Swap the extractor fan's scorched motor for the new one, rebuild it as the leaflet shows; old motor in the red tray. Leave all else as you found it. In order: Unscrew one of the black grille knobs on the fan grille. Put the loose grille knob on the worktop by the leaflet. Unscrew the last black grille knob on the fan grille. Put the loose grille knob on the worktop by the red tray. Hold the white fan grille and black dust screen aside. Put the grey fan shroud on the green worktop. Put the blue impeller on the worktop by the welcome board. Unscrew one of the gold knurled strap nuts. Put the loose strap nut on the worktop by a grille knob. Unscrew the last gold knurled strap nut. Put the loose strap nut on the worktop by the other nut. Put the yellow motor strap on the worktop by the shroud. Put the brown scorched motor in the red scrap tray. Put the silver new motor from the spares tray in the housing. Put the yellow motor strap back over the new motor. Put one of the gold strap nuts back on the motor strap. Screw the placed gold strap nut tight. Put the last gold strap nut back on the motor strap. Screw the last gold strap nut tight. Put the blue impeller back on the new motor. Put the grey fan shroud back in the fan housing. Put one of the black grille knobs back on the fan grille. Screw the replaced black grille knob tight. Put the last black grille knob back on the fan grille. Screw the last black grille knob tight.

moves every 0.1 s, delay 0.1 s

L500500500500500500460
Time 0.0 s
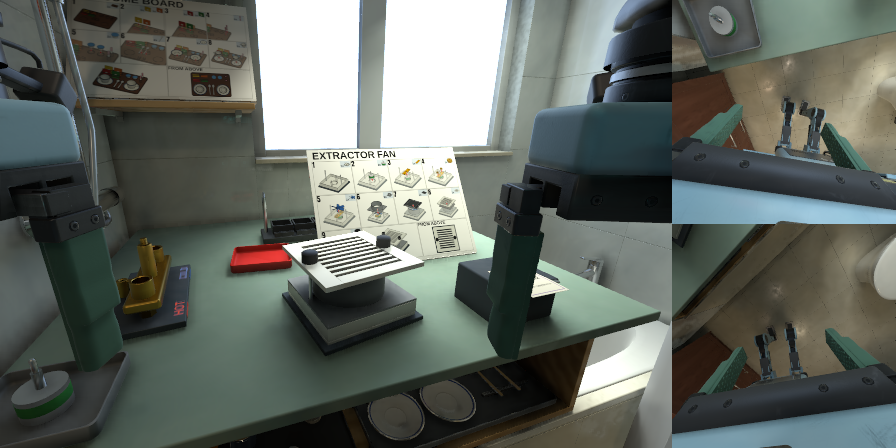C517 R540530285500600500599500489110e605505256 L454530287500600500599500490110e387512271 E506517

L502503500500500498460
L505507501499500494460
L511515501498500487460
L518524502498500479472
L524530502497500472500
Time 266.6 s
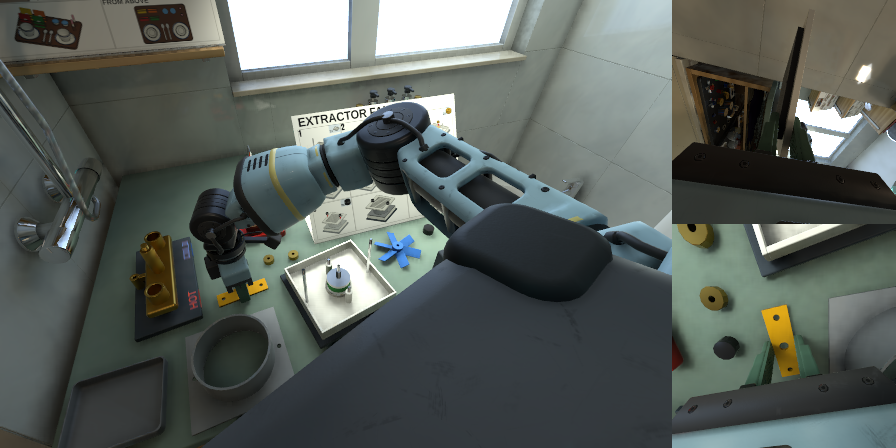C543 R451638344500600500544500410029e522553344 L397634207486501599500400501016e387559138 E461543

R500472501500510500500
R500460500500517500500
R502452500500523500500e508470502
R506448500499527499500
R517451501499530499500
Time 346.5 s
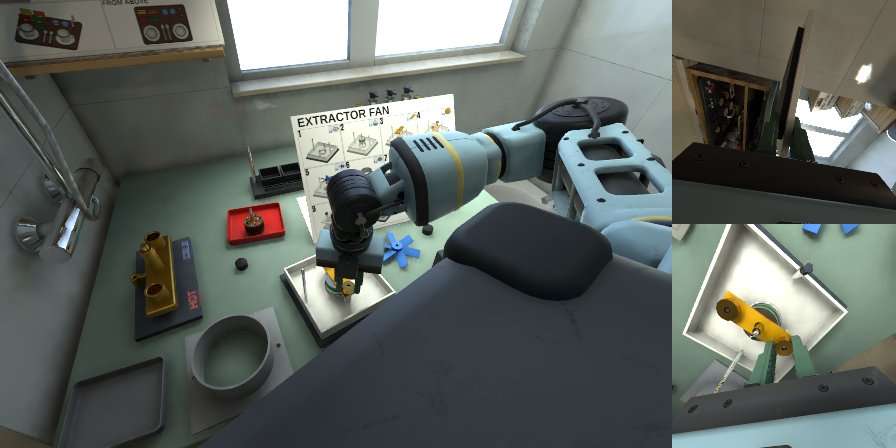C543 R506624337500600500597500474023e581550344 L396634207486501599500400501016e387559138 E461543

R499500499500554500500
R499499499500554500500
R499499499500554500500
R499499499500554500500
R499499500500554500500e499500500
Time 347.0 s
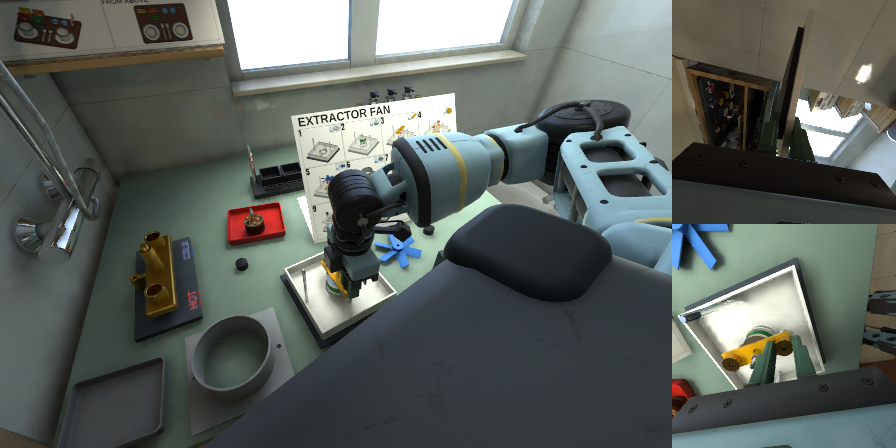C543 R507624336500600500530500405023e582551344 L397634207486501599500400501016e387559137 E461543

R499499500500554500500
R499499500500554500500
R499499500500554500500
R499499500500554500500e500500500
R499499500500554500500
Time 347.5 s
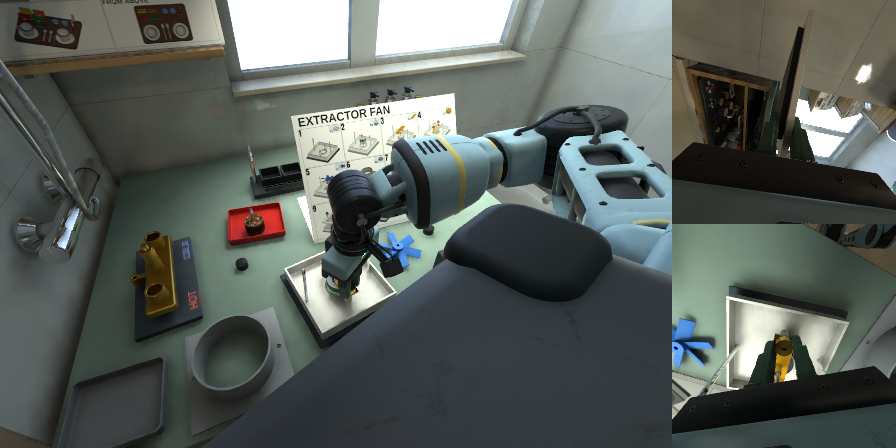C543 R507624336500600500435500424023e582553344 L397634207486501599500400501016e387559138 E461543

R499499500500554500500
R499499500500554500500
R499499501500555500500e500501500
R500499501500554500500
R500499501500554500500
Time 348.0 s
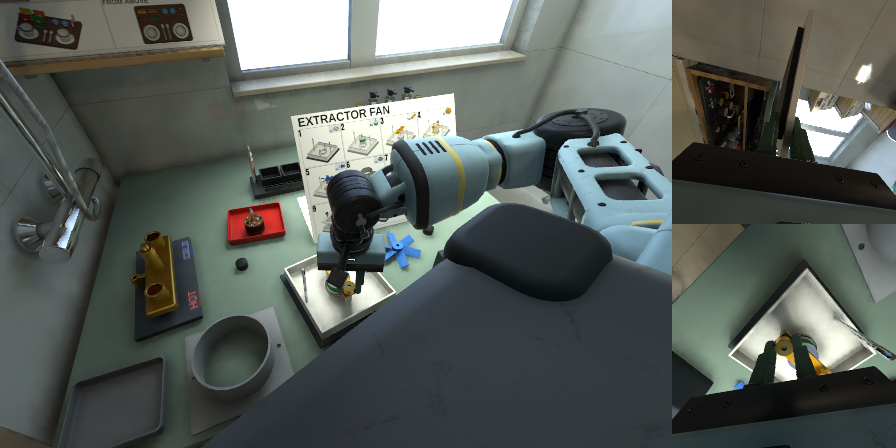C543 R507624336500600500401500514023e582554344 L397634207486501599500400501016e387559138 E461543

R500499501500550500500
R500499501500530500500
hold
hold
R500499500500500500500
